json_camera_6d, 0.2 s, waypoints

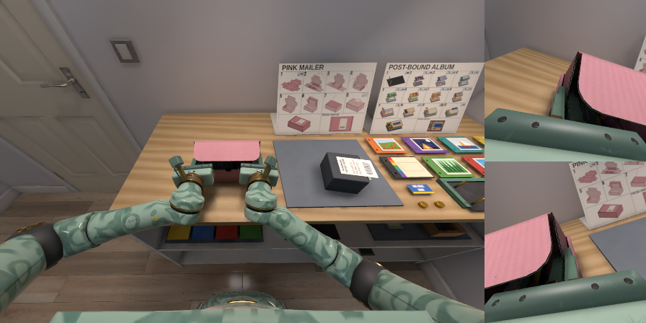R 52 -18 564, 3 -61 80, 100 8 2, 2. L -148 -14 559, -5 -59 81, 100 -9 0, 5. Base. Head 0 49. Camera 1354, 0 -66 -75
{"right": {"position": [0.052, -0.018, 0.564], "rotation": [0.078, -0.792, -0.606, 0.996, 0.082, 0.021], "gripper": 0.002}, "left": {"position": [-0.148, -0.014, 0.559], "rotation": [-0.072, -0.803, -0.592, 0.996, -0.089, -0.001], "gripper": 0.005}, "base": [0.000, 0.000, 0.000], "head": [-0.002, 0.849]}

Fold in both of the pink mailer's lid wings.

{"right": {"position": [0.051, -0.017, 0.565], "rotation": [0.075, -0.807, -0.585, 0.997, 0.080, 0.018], "gripper": 0.000}, "left": {"position": [-0.148, -0.005, 0.549], "rotation": [-0.071, -0.803, -0.591, 0.996, -0.089, 0.002], "gripper": 0.018}, "base": [0.000, -0.001, 0.000], "head": [-0.002, 0.849]}
